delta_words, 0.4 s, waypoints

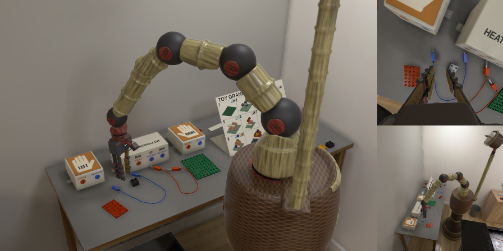R -282 1112 1434, 1 100 1, 55 -1 84, 33. Base. Camera 1207, 0 52 85, 100 0 0

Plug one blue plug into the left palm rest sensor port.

R left 30 down 23 near 8 cw 1 tipleft 1 B500500500
